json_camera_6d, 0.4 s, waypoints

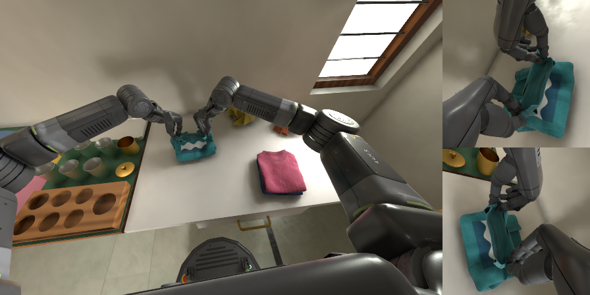R -66 -64 625, 8 68 73, -83 -37 43, 0, tips 16 39 125, 22 52 126, 5 49 126, -13 47 122, -28 48 109. L -187 -47 611, -6 70 71, -50 59 -63, 0, tips 16 -37 125, 22 -53 126, 9 -52 126, -13 -47 122, -27 -49 110. Base. Head -8 48. Camera 1380, 1 -64 -77
{"right": {"position": [-0.066, -0.064, 0.625], "rotation": [-0.558, 0.637, -0.531, -0.826, -0.368, 0.427], "gripper": 0.000, "thumb": [0.016, 0.039, 0.125], "index": [0.022, 0.052, 0.126], "middle": [0.005, 0.049, 0.126], "ring": [-0.013, 0.047, 0.122], "little": [-0.028, 0.048, 0.109]}, "left": {"position": [-0.187, -0.047, 0.611], "rotation": [0.865, 0.389, -0.316, -0.498, 0.594, -0.632], "gripper": 0.000, "thumb": [0.016, -0.037, 0.125], "index": [0.022, -0.053, 0.126], "middle": [0.009, -0.052, 0.126], "ring": [-0.013, -0.047, 0.122], "little": [-0.027, -0.049, 0.110]}, "base": [0.000, 0.000, 0.000], "head": [-0.140, 0.837]}

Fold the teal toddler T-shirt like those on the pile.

{"right": {"position": [-0.063, -0.047, 0.626], "rotation": [-0.559, 0.634, -0.535, -0.824, -0.350, 0.446], "gripper": 0.000, "thumb": [0.022, 0.083, 0.097], "index": [0.018, 0.024, 0.111], "middle": [0.006, 0.036, 0.119], "ring": [-0.013, 0.047, 0.122], "little": [-0.028, 0.048, 0.109]}, "left": {"position": [-0.185, -0.031, 0.612], "rotation": [0.865, 0.388, -0.317, -0.497, 0.579, -0.647], "gripper": 0.000, "thumb": [0.021, -0.082, 0.098], "index": [0.018, -0.026, 0.113], "middle": [0.005, -0.038, 0.119], "ring": [-0.013, -0.047, 0.122], "little": [-0.027, -0.049, 0.110]}, "base": [0.000, 0.000, 0.000], "head": [-0.141, 0.837]}
